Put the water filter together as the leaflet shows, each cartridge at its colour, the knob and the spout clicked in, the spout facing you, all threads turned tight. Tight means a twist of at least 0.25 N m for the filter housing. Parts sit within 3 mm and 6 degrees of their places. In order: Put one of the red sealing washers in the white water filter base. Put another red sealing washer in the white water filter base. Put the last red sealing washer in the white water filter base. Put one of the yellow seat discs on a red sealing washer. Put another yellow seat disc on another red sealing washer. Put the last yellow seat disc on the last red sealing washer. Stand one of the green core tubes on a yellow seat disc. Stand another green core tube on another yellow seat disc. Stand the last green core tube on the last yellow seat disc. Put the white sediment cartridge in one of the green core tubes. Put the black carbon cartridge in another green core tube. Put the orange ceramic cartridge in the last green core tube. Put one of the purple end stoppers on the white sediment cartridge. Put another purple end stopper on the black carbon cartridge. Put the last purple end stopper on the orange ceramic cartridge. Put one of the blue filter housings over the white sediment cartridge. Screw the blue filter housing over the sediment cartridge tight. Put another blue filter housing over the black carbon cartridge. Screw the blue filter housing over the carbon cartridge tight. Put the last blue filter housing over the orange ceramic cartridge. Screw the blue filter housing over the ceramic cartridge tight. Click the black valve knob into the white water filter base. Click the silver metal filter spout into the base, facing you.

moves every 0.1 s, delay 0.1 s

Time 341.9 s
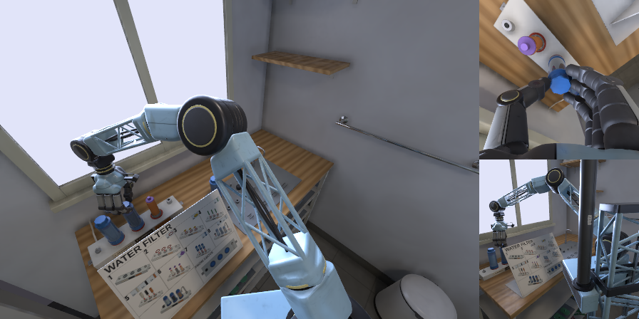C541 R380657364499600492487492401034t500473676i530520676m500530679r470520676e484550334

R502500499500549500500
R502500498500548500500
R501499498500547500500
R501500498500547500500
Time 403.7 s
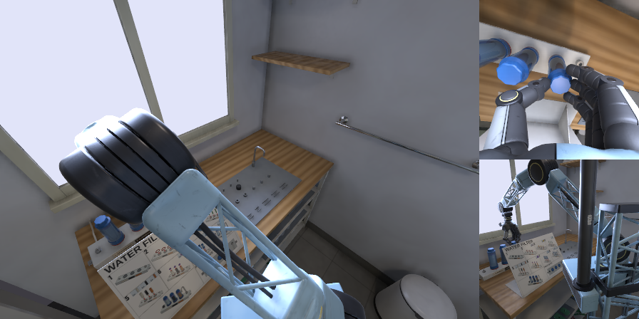C541 R396658378505600506562492578034t500473675i530521677m500530679r470520677e462544293

R500500502500550500500m500487497
R500500502500550500500e483515493
R500500502500550500500
R501500501500547500500
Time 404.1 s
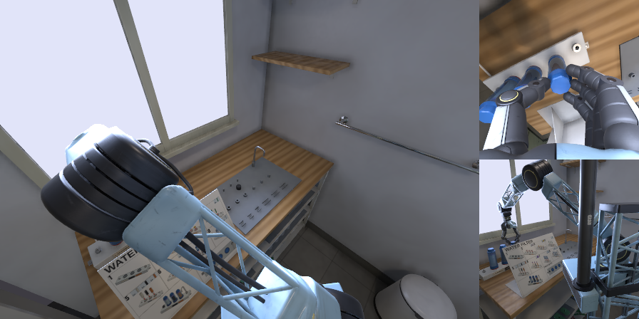C541 R396658379508600501598492519034t500473675i530521677m500530679r470520677e455550291

R501500501500540500500
R501500501500530500500
R500500500500516500500
hold
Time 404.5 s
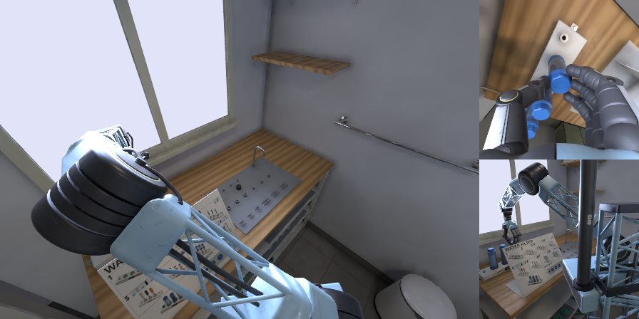C541 R396658379507600496591492460034t500473675i530521677m500530679r470520677e451554290

hold
Rt500508498m500488497
R501499500500499500500t500504499m500494499
R501499499500498500500t500499500m500500501
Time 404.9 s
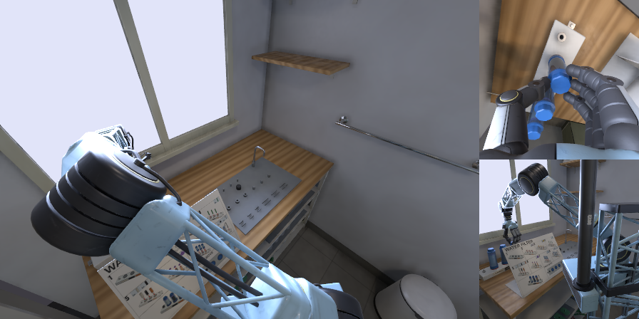C541 R396658379507600496591492459034t500473675i530521677m500530679r470520677e451554290

Ri500501500m500501500r500501500
R502500499500498500500t500499500
R502500500500496500500i500502500m500501499r500502500
R502500500500487500500t500499500i500503500m500502500r500503500
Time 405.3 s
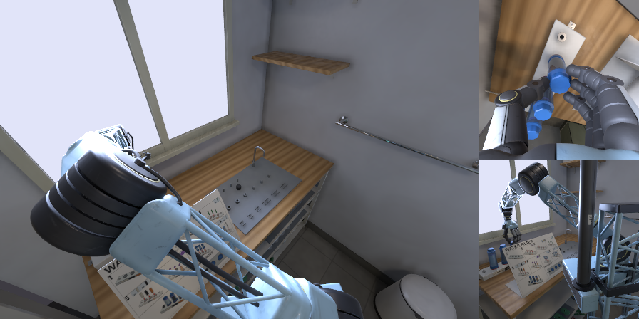C541 R396658379508600496592492463038t500470676i530521677m500531679r470521677e452554290

R501500499500476500500t500495500i500508501m500506500r500508501
R501500499500464500500t500491500i500511501r500511501
R500499499500455500500t500490500i500510501m500503499r500510501
R500499499500451500500t500495500i500507501m500500499r500507501e512489504
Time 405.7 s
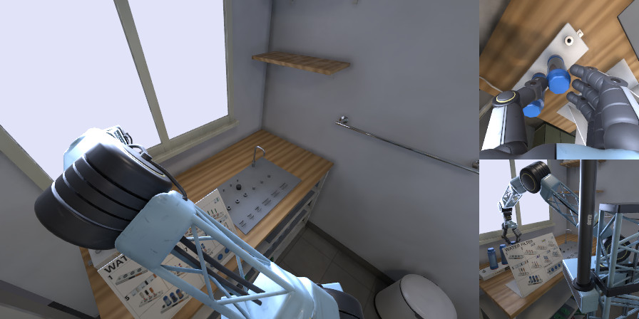C541 R396658379509600500599492508050t500463676i530531677m500536679r470531677e455550291

R500499499500450500500t500499500
R500500499500450500500m500499500
R500499500499451500500i500501500r500501500
R502500500499452500500t500501500r500501500
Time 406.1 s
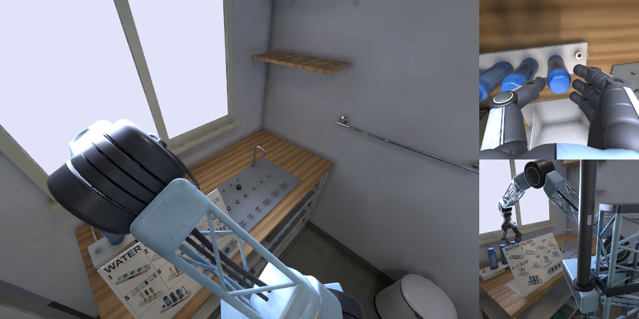C541 R396658379507600505576491564050t500462676i530534678m500536678r470534678e459547292

R501500500500452500500
R500499499500451501500e516488508
R501499499500452501500
R501500500500453500500
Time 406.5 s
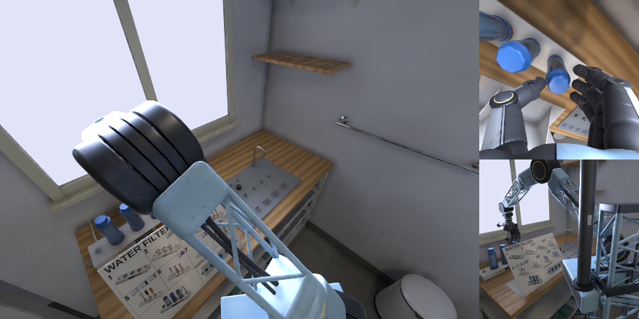C541 R396658379502600508518492598050t500462676i530535678m500535678r470535678e466542296

R501500500500454500500
R501499500499454500500
R501500500499454500500
R501499500500458500500
